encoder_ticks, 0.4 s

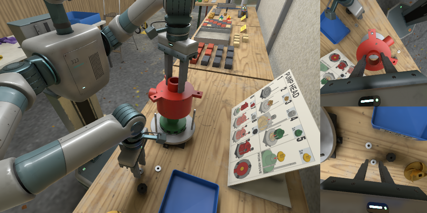R joints 93 48 -93 116 -89 88 -123, 542 -234 28, 0 0 -100, 21 -98 0, 40. L joints 127 13 -107 88 127 -85 134, 569 -1 261, -1 0 -100, -92 40 1, 54. Torso joints 630. Base. Camera 753 -445 586, -36 65 -67, 88 47 -2
3103,2591,992,3371,1036,3053,645,40,3497,2192,826,3053,3490,1084,3578,54,630,0,0,2048

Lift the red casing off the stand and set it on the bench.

3201,2557,1042,3341,1150,3132,671,101,3535,2213,844,2955,3517,983,3495,44,630,0,0,2048
